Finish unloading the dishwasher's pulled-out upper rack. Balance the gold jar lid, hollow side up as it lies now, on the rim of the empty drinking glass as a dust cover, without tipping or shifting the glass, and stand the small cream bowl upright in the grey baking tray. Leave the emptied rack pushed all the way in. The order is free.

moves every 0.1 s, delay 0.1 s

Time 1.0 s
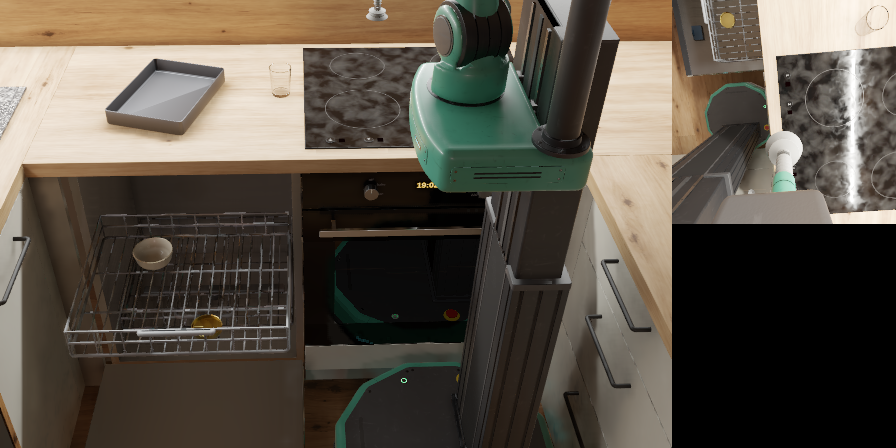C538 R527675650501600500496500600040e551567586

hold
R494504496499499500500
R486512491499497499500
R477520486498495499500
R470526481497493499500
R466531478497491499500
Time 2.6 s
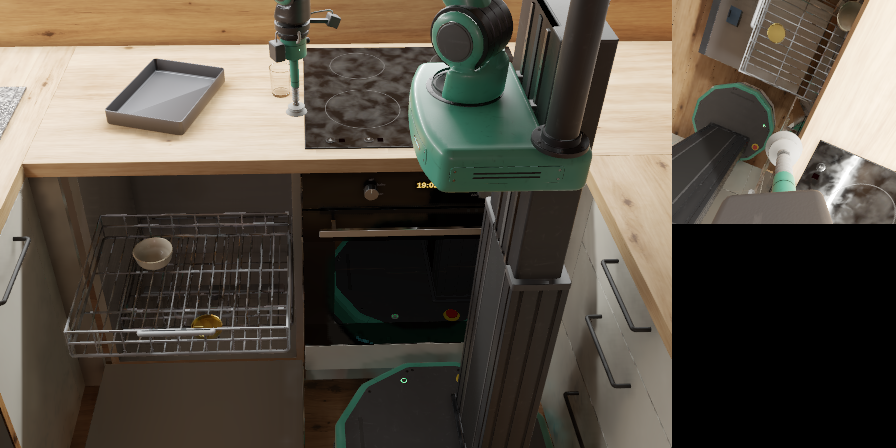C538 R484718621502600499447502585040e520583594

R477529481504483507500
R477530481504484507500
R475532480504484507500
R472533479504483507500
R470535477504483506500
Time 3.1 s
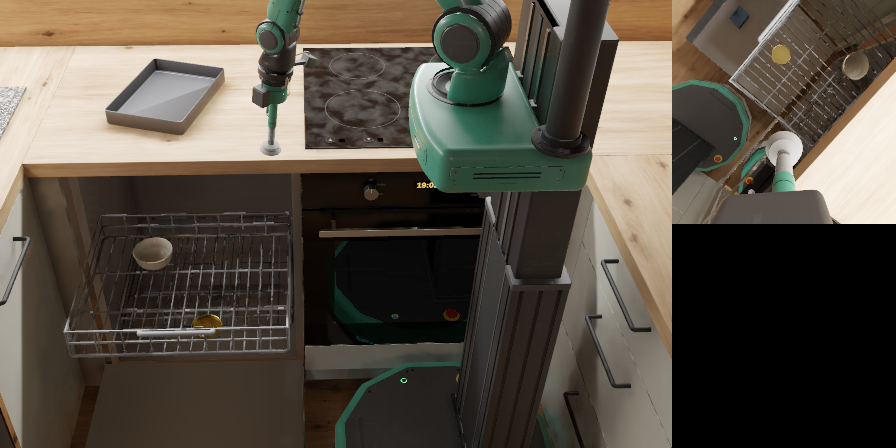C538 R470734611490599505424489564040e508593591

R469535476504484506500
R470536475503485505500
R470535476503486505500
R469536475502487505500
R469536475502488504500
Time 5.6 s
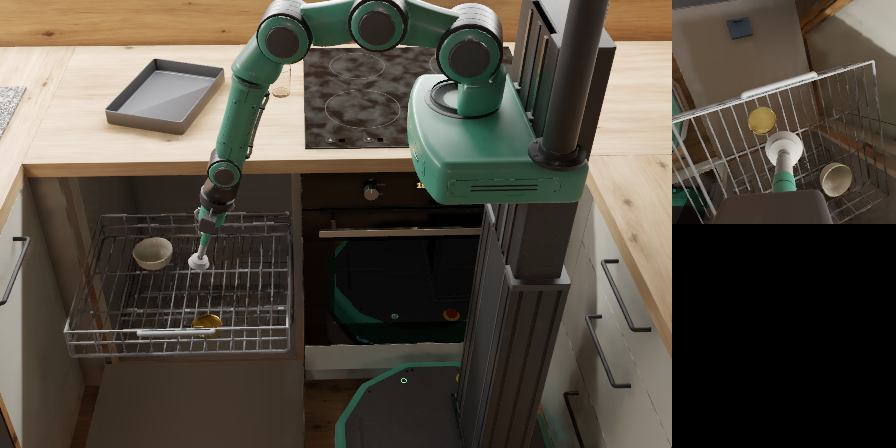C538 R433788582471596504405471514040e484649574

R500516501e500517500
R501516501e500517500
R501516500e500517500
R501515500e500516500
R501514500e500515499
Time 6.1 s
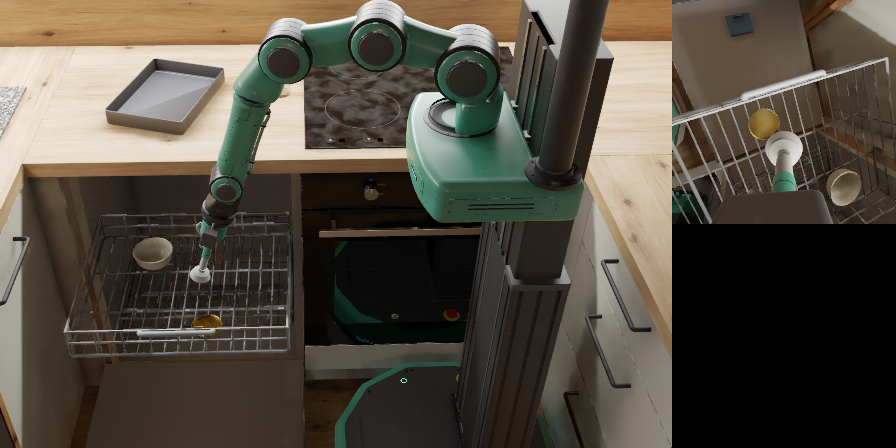C538 R432797582471596505405471514040e484658574

R501514501e500515500
R501514501e500515500
R501514501e500515500
R501513500e499514500
R501512500e499513500
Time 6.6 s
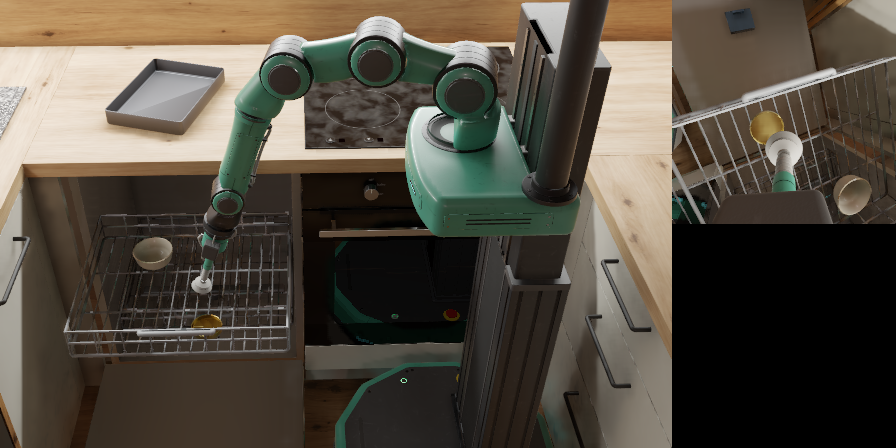C538 R433804582471596505405471514040e485665574

R501510500e500511500
R501510501e500511500
R500510501e499511500
R500510500e499511500
R501509500e500510499
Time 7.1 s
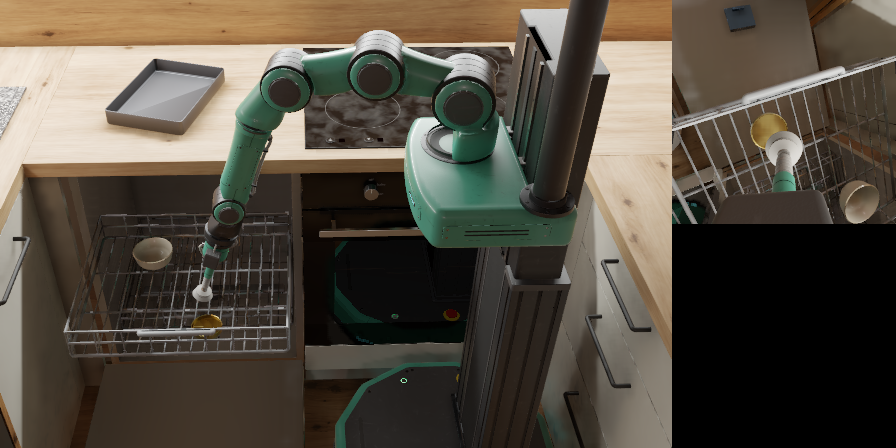C538 R433810582471596505405471514040e484672574

R501508500e500509500
R501508501e500509500
R500508501e499509500
R501508501e499509500
R501507500e500508500
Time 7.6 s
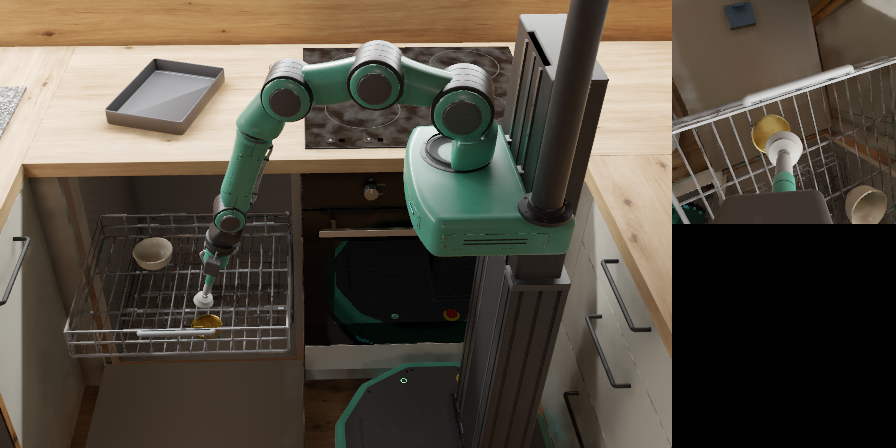C538 R432814582471596505405471514040e484676574

R501507500e500508500
R500506500e500508500
R500506500e499507500
R500505500e499506500
R501505500e500506500
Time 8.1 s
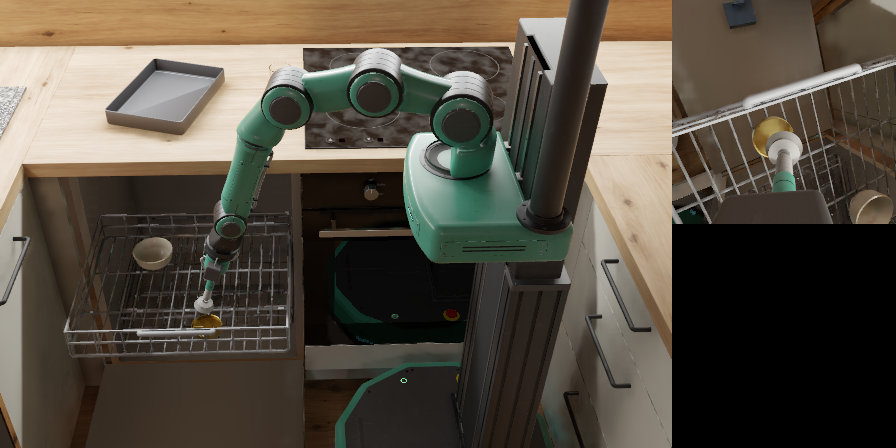C538 R432819582471596505405471514040e484680574

R501505501e500506500
R501505501e500506500
Re499503501
hold
hold
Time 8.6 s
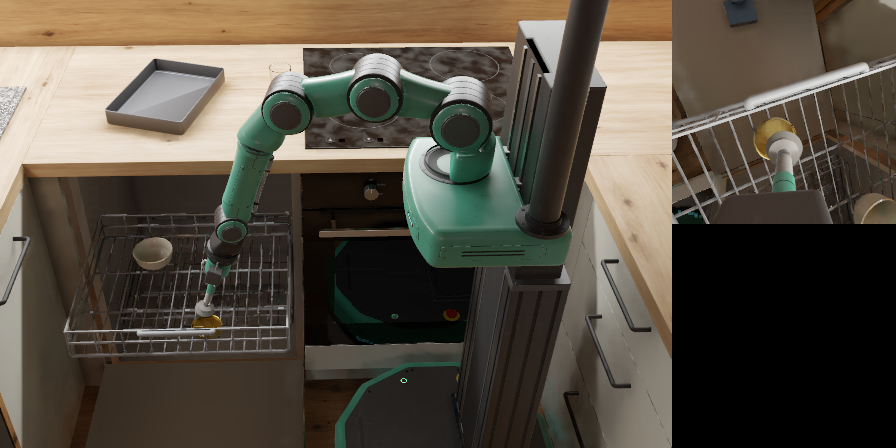C538 R433821582471596505405471514040e485682574

hold
R500511503
R500523506500501500500
R501531508499502500500
R499530508
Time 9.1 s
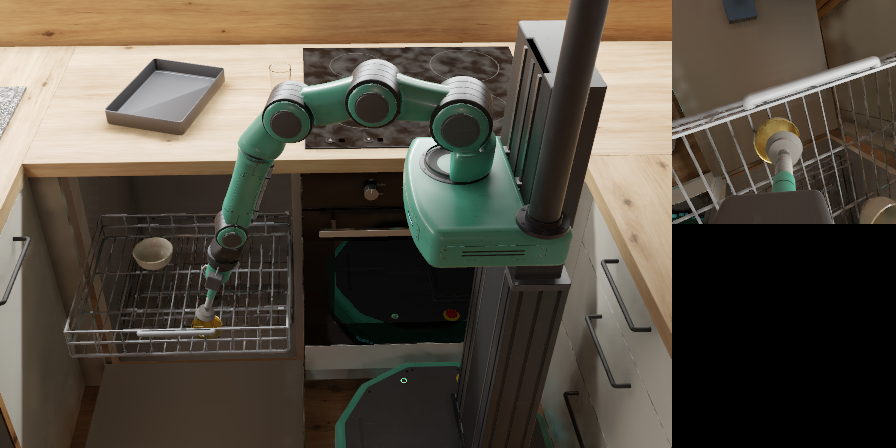C538 R432829584471596505406471516040e484691575

R499526506500501501500
R499520504
R499513503
R500510502
R499509501499500500500
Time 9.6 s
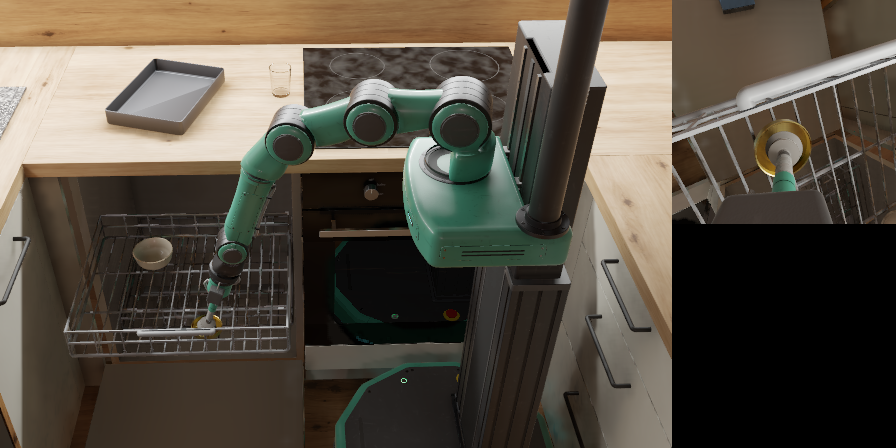C538 R432838586471595506406470516040e485700576

R499509501
R499509501
R500509501
R501506501
hold
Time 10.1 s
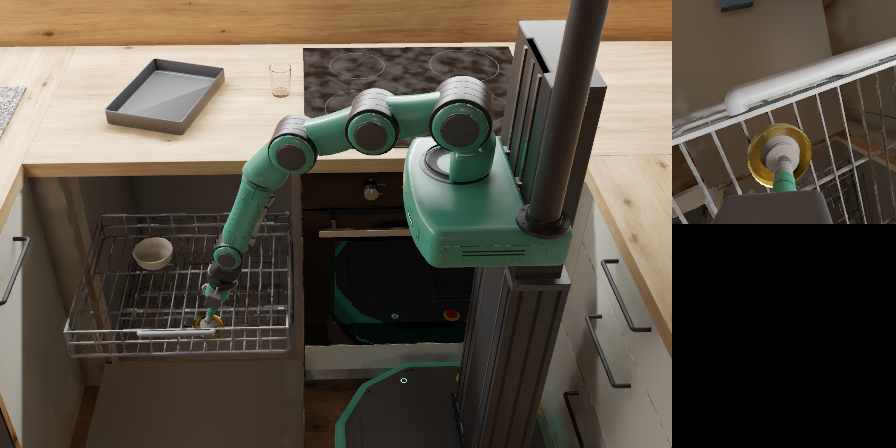C538 R430842586471596505406471517040e487706576

hold
R502502500500500500460
hold
hold
hold
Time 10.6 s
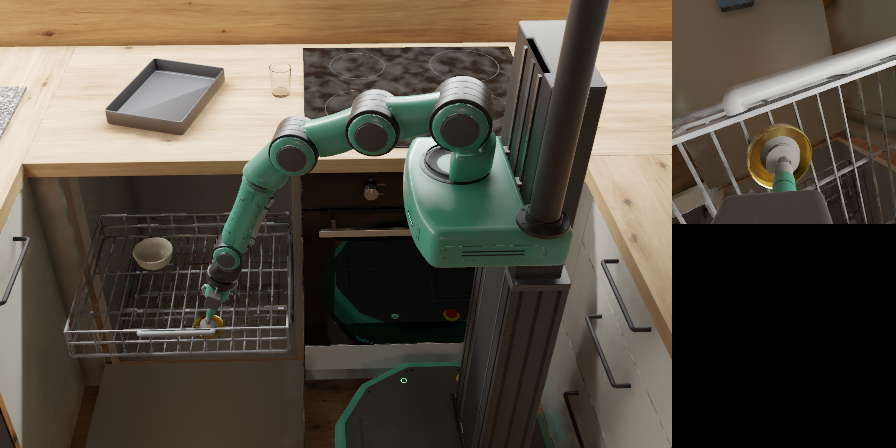C538 R430842586471596505406471517040e487707576

hold
hold
hold
hold
hold
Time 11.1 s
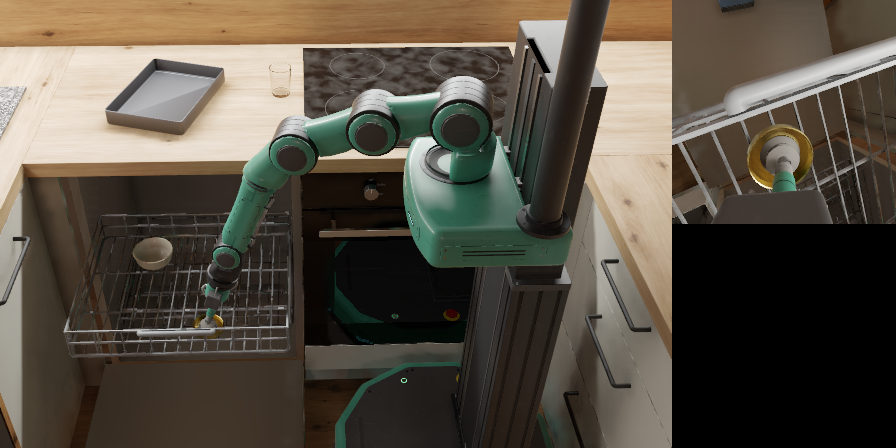C538 R431842586472596505406471517000e487707576

hold
hold
R501496501
R502487500
R500475501
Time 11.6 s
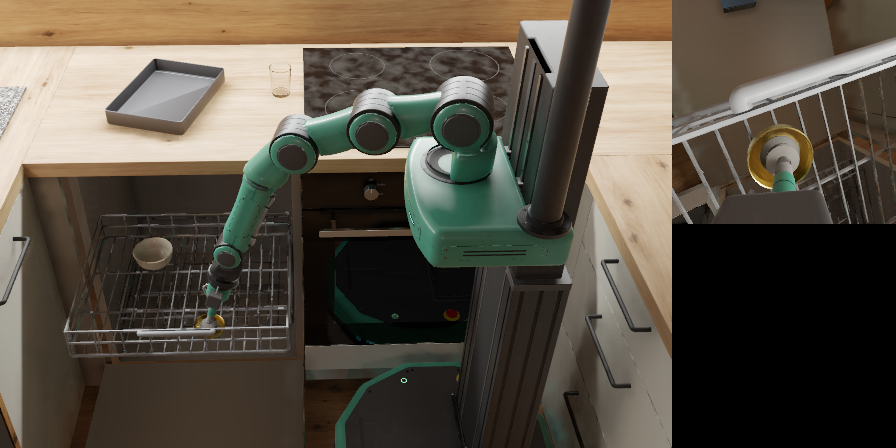C538 R431840586472596505406471517000e486704576

R501466501
R501465501
R501469501
R501482501
R500493501
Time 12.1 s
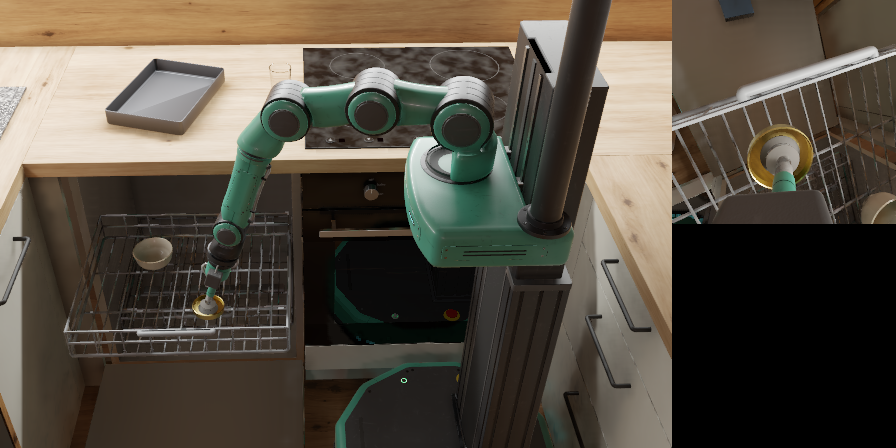C538 R432824585471596505406471517000e483686576

hold
R499501501500500501500
R499501502
R500500502
R502491505500501501500
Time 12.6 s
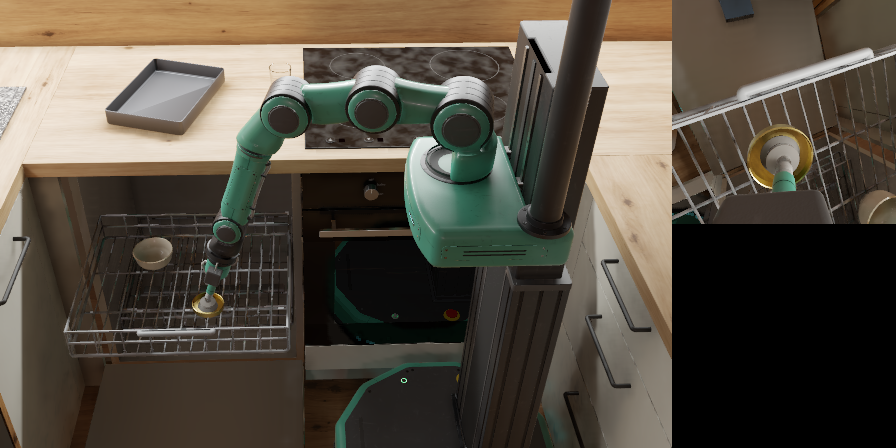C538 R432824585471596505406471517000e483686576

R505479508
R508466513500502500500e510467507
R511457518500503500500
R512452521501503501500
R513451523501504501500
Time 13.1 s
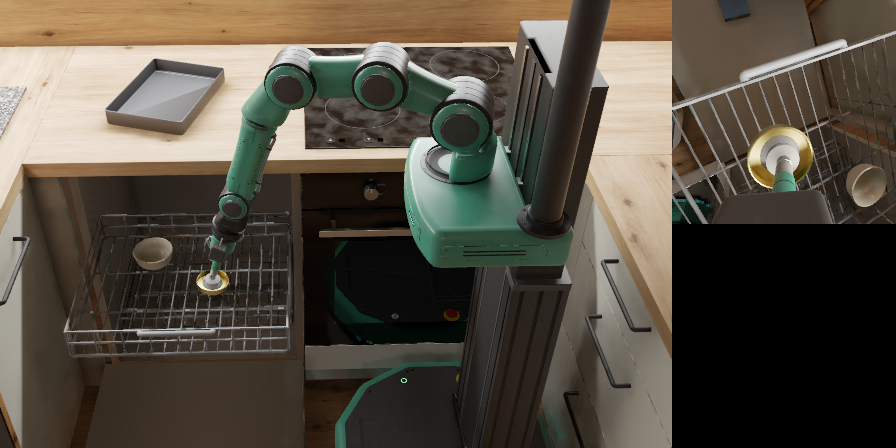C538 R437805592471595507407470520000e487667580

R512451524501504502500
R511450526501505503500
R511452526502505504500
R511452528503505505500
R511453530503505506500
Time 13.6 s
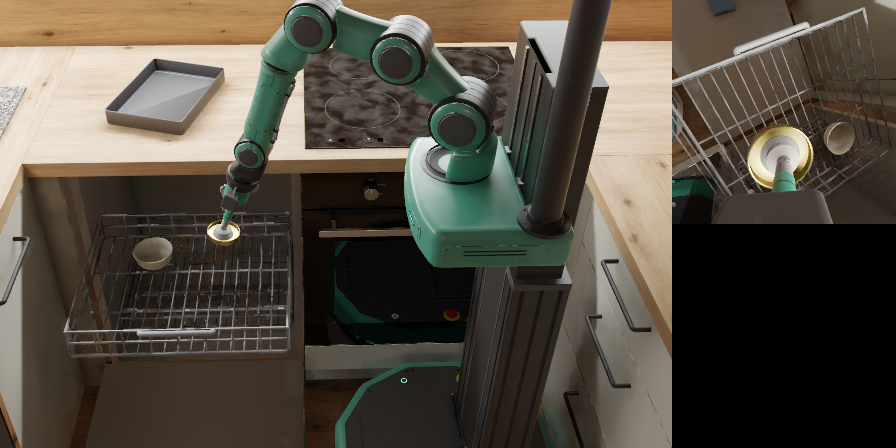C538 R443782603466593511410465526000e495648584

R511454531503506506500
R510455532504506507500
R510455533505506508500
R510457534505507509500
R509458536505508509500
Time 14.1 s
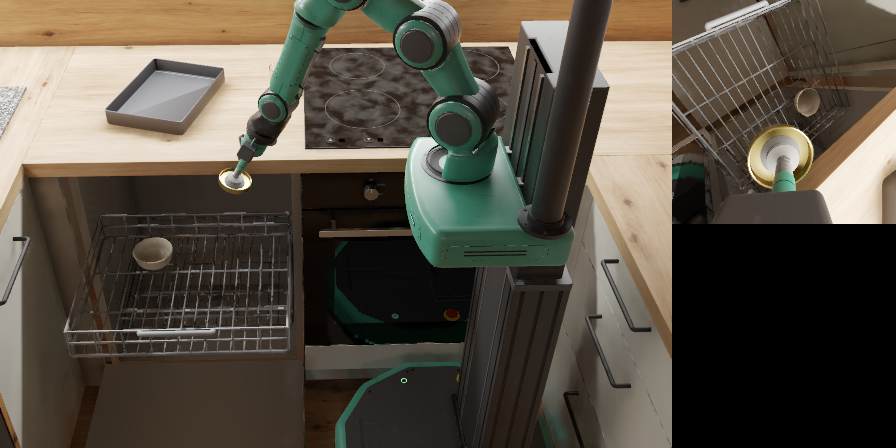C538 R450754620455586523420450533000e514626587

R509462540505508507500
R509465544504509505500
R509471547502510503500
R509475550501510501500
R509479553499511500500
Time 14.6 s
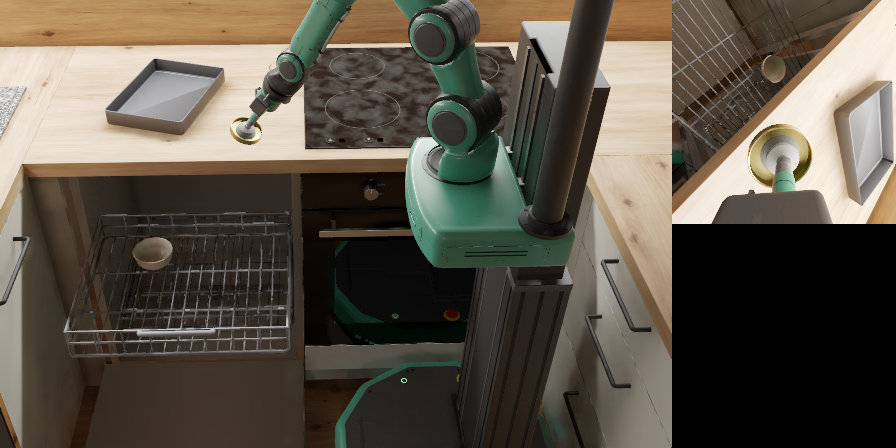C538 R455738640453582534430442542000e524619589

R510483555498511498500
R510487557496511498500
R511490558495511497500
R510494557495511496500
R509497556494511495500
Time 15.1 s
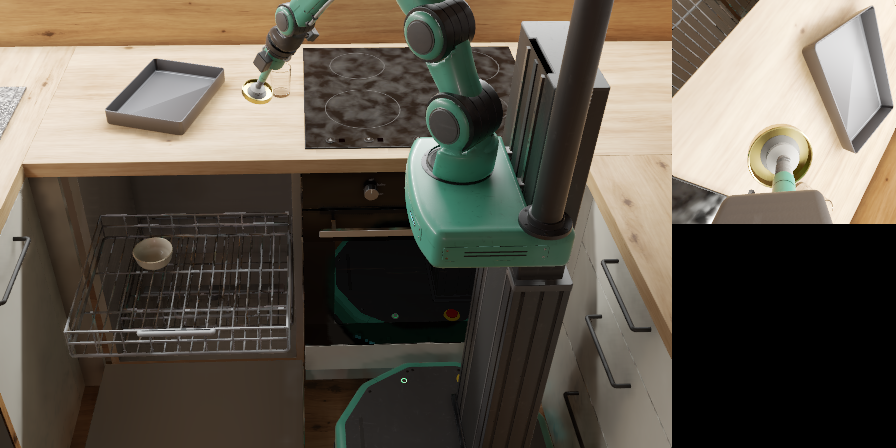C538 R461730672465587536437450560000e526623601

R507499555493510494500
R506501553493509494500
R505503545494508496500
R504503536495507497500
R502501521498504498500
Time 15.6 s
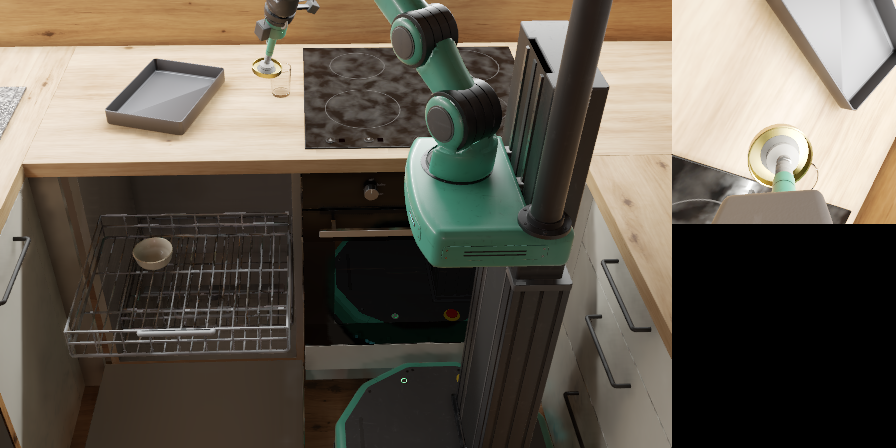C538 R464730695478593528444465575000e522636615

Re499512502
Re501506498
Re501506498
Re501507498
Re501507499
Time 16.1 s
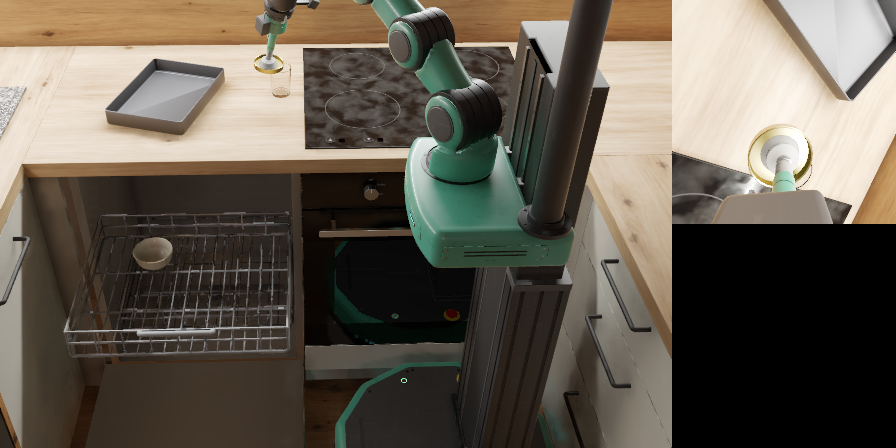C538 R465730698480594528445466576000e521641618

R498502502
R497502503
Re500508500
Re501507499
Re501506498
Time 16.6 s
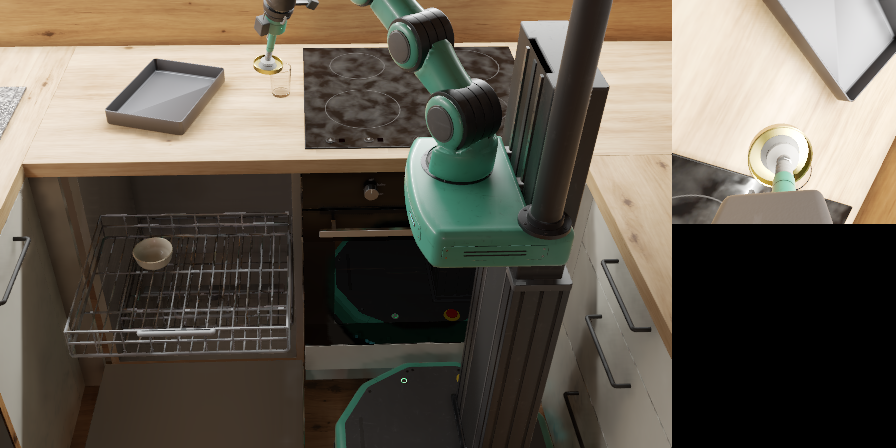C538 R465731699480594527445466576000e521641618

Re501507498
hold
hold
R504502510501502500500
R510503520501503500500
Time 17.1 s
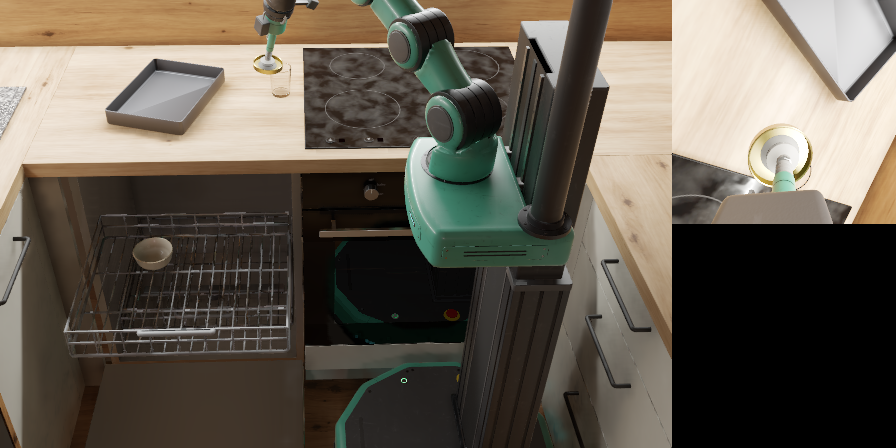C538 R465731699480594528445466576000e521641618

R513503526500504500500
R512504525500505500500
R510507521501504500500
R506511516
R502512510501501500500
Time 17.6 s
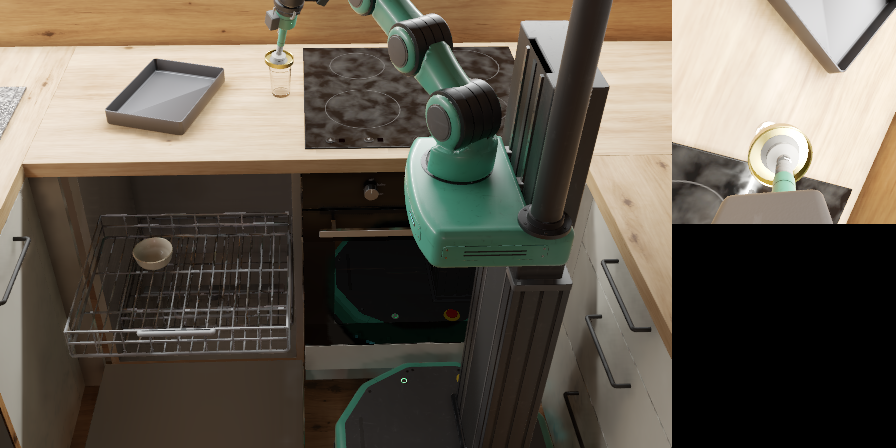C538 R471733710483594528450467580000e522649624

R499512505
R498509503
R499508502
hold
R499502501
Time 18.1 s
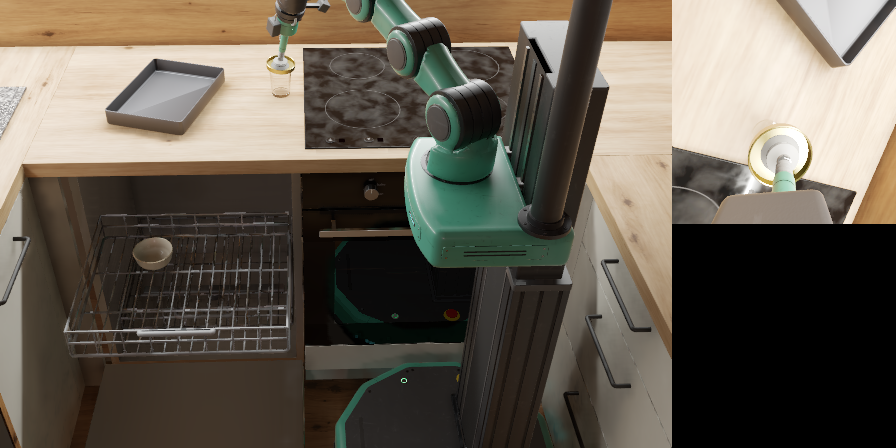C538 R472737712483594529450466580000e522653626

hold
hold
R498502501500500500530
hold
hold
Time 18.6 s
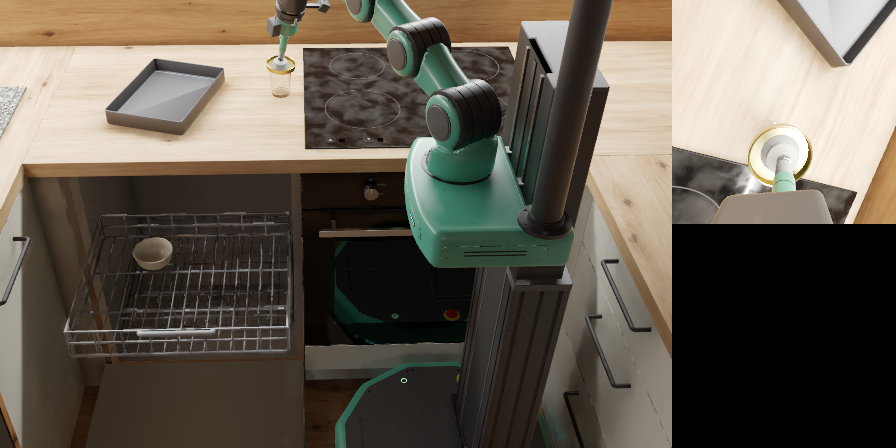C538 R472737712483594528450467580000e522653626

hold
hold
R501500499
hold
hold
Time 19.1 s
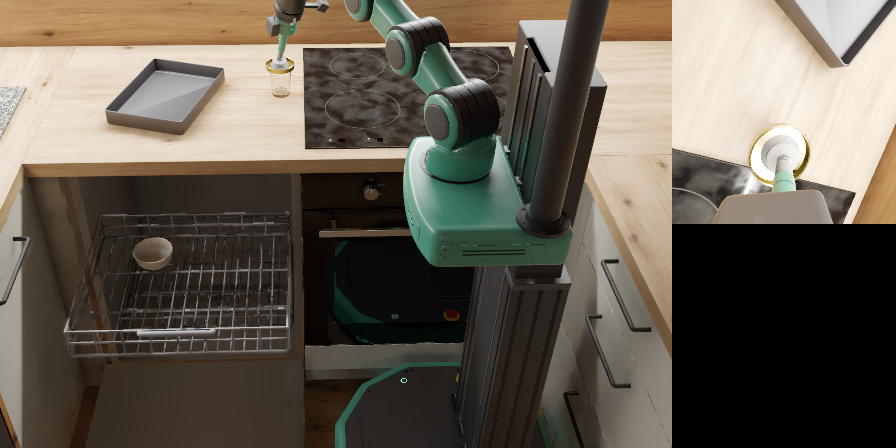C538 R471737712483594529450467580040e522653626

hold
R502496497
R503489496
R504480494
R503474491
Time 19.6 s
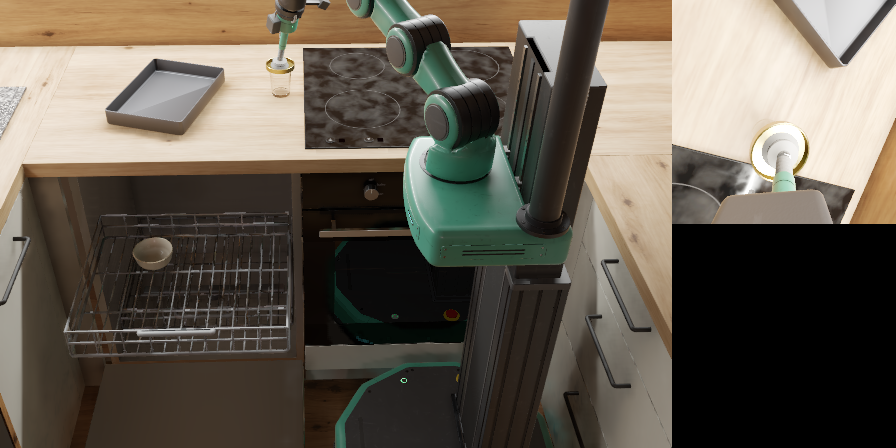C538 R472735711483594528450467580040e523651625

R497471481501498501500
R489476470501496501500
R480485461502495501500
R474495455502493502500
R472503453503492503500
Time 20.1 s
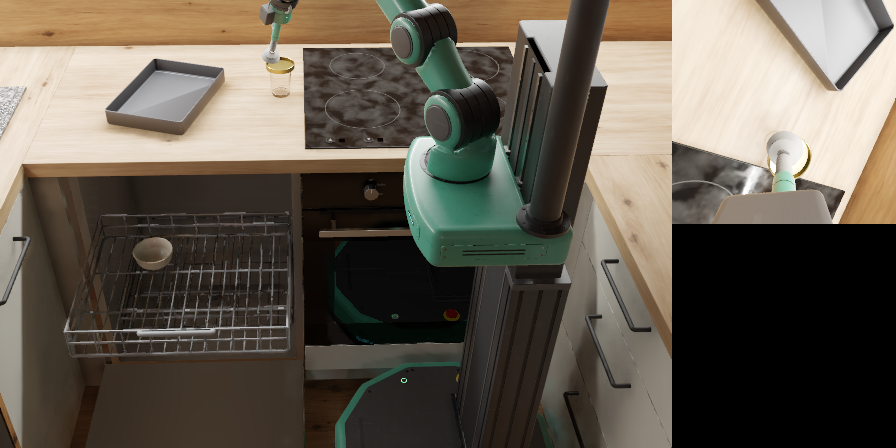C538 R465724695478593530445463575040e523634614

R472507453504491503500
R473510454504490504500
R473512454505490505500
R474513455505490505500
R473514454505490505500
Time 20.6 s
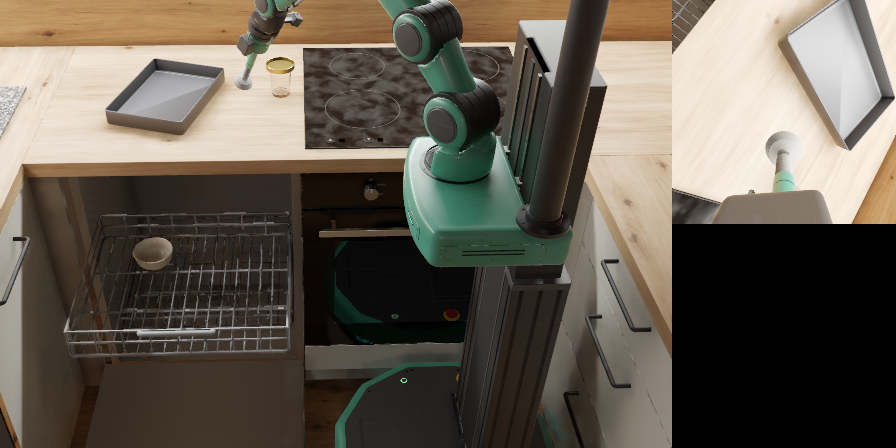C538 R451729673468589533437454563040e521627604

R473514455505490505500
R473515456505489506500
R473515457505489506500
R474517456505490506500
R473517457504490507500
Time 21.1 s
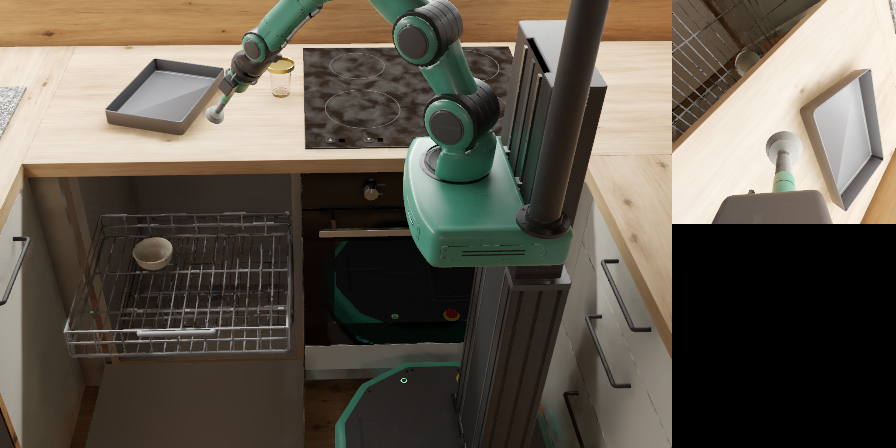C538 R436737650453582533432442545040e516626595

R472518456504490508500
R471520455504490509500
R472521457504491509500
R473520460503492509500
R474520464503492509500
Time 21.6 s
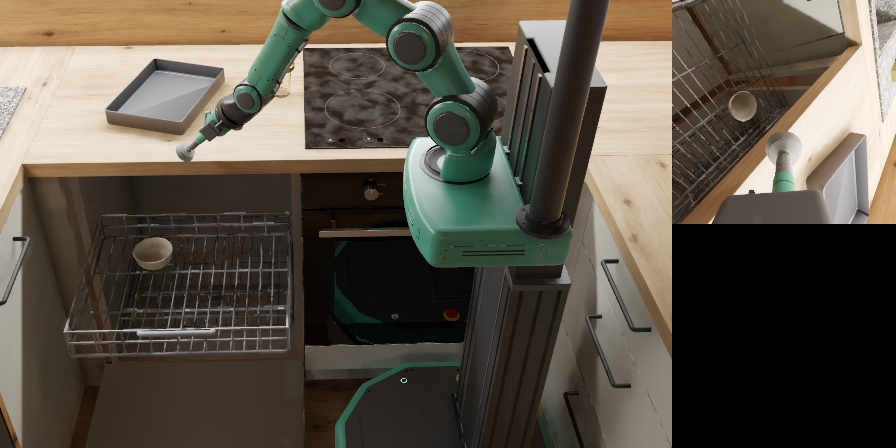C538 R421748627436571530435430529040e507633588

R479518471502494508500
R485513479501496507500
R492506489501497504500
R498501496
hold
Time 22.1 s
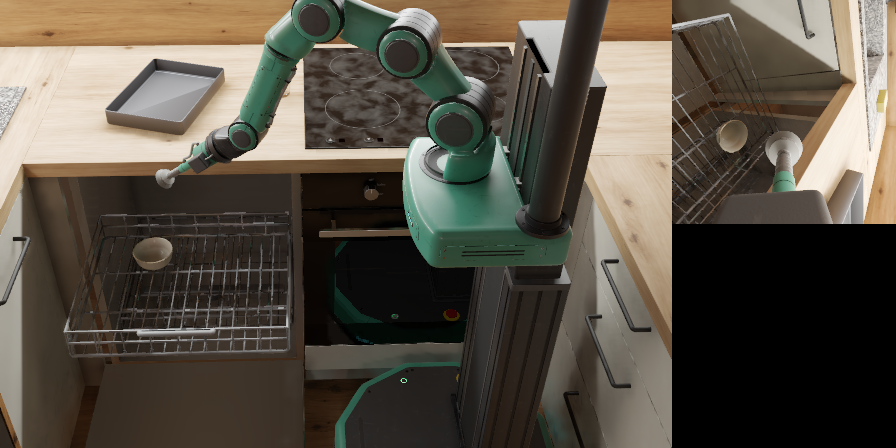C538 R412755616427563526440422521040e499643585

hold
hold
hold
hold
R503497501
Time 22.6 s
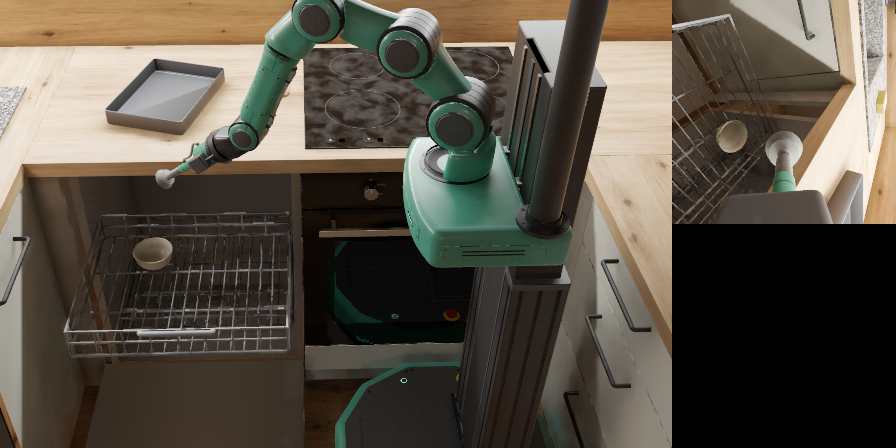C538 R412755616427563526440422521040e499643585

hold
R502498500
hold
hold
hold
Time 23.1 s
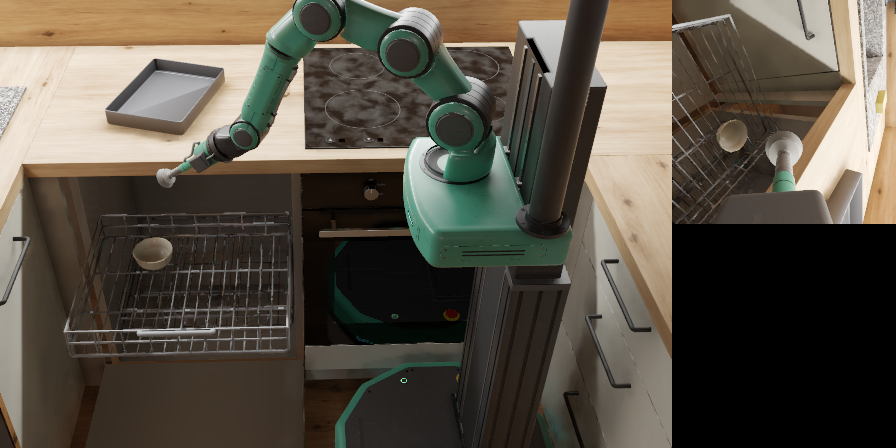C538 R413754616427563526440422521040e500642585

R501502500
R501507500e497507501
R501513501e496512501
R501514501e497514501
R501511501e499512500
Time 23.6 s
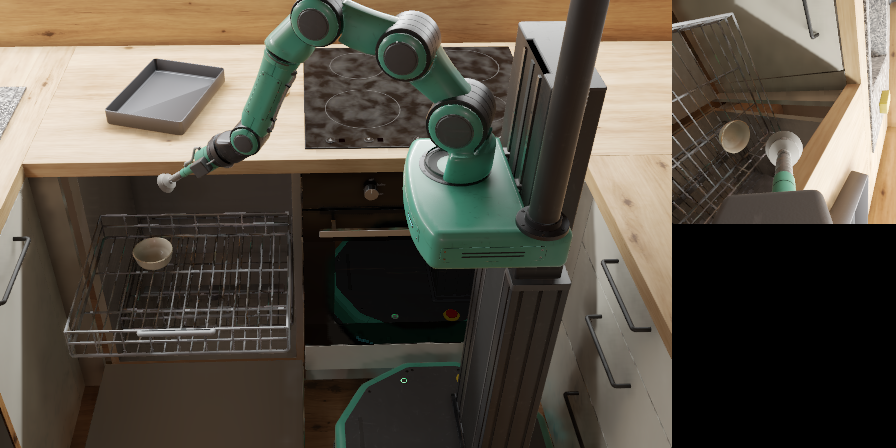C538 R413759616427563526440422521040e499645585

R501509500e500510500
R501509500e499510500
R501507500e500508500
R501507500e500508500
R501508500e500509500
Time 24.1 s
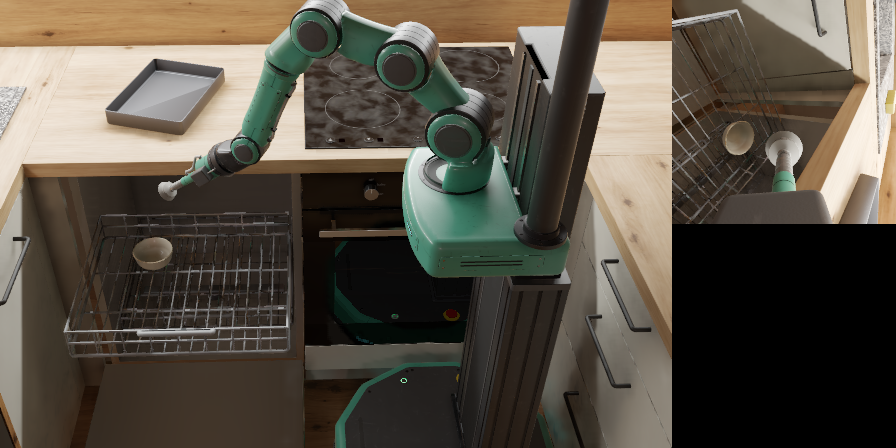C538 R413763616427563526441422521040e498650585

R501509500e500509500
R501508500e500509500
R501507500e500508500
R501507501e500508500
R501507501e500508500
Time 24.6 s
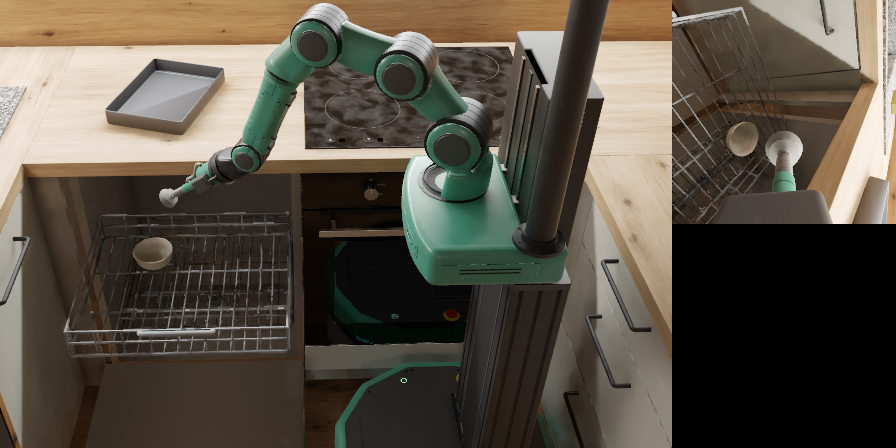C538 R413768616427563526440422521040e498655585

R501507500e500508500
R501507500e500508500
R501507500e500508500
R501507501e500508500
R501507500e500508500
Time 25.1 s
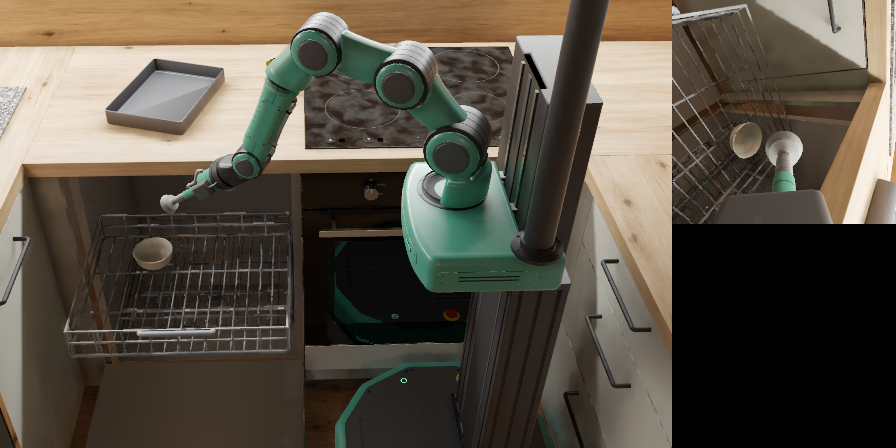C538 R413773616427563526440422521040e498660585

R501508500e500509500
R501508500e500509500
R501507501e500508500
R501506501e500507500
R501506500e500508500
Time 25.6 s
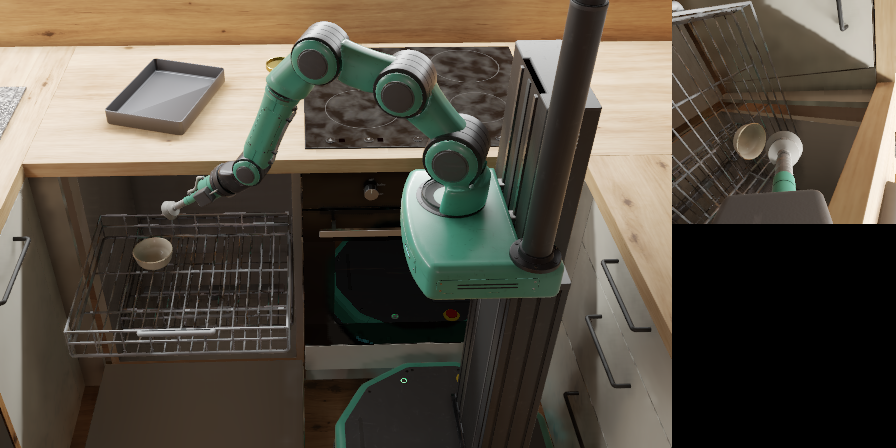C538 R413777616427563526440422521040e499663585

R501509500e499509500
R501507500e500508500
R501507500e500508500
R501507500e500508500
R501508500e499508500
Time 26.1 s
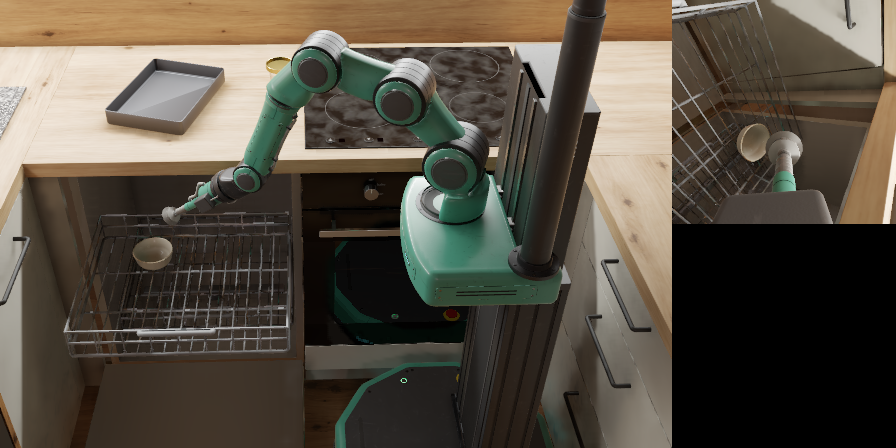C538 R413782616427563526440422521040e498668585

R501505501e500507500
R501505501e500507500
R501506500e500507500
R501507500e499508500
R501505500e500506500
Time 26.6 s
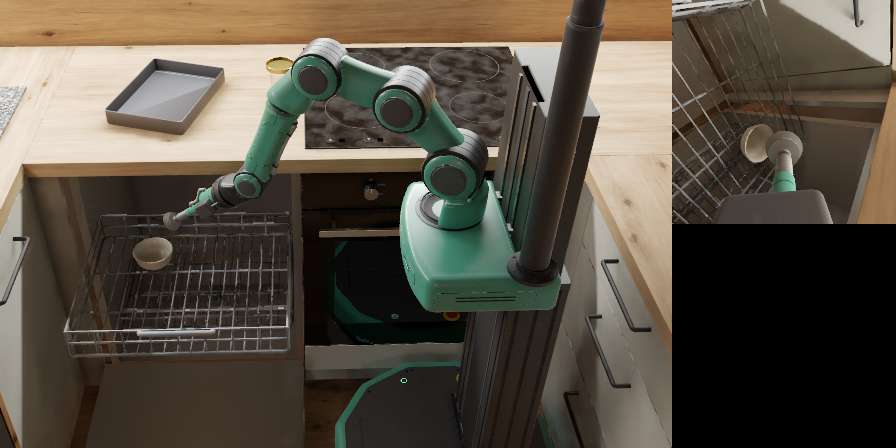C538 R413785616427563526440422521040e498672585

R501505500e500506500
R501504500e500506500
R501505500e500507500
R501506501e500507500
R501507501e500508500
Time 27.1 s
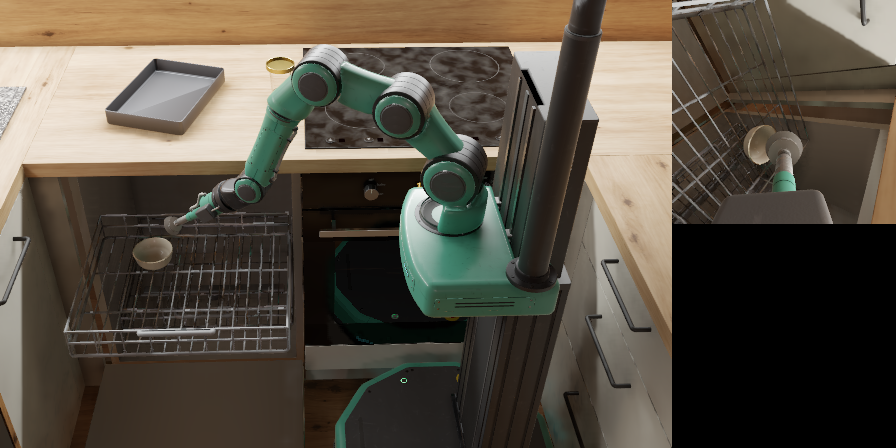C538 R413789616427563526440422521040e499675585

R501508500e499509500
R501506500e500507500
R501505500e500507500
R500505501e500507500
R501506500e500507500
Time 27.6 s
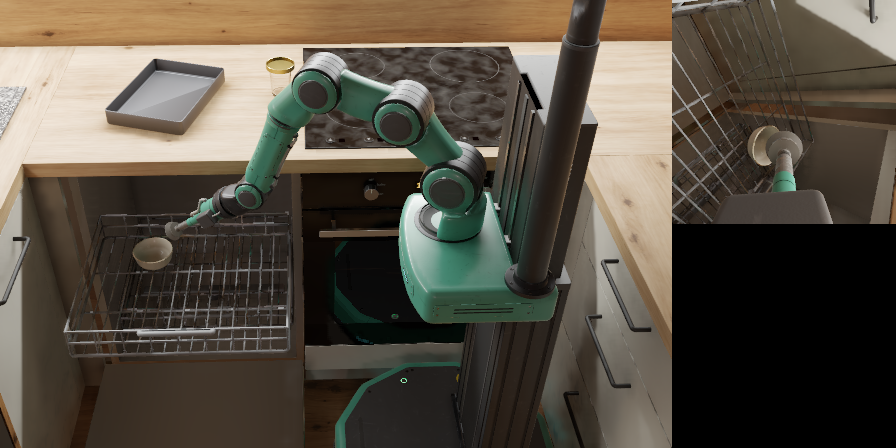C538 R413792616427563526440422521040e499678585

R501506500e500507500
R501507500e499508500
R501505500e500507500
R501506500e500507500
R501506500e500508500
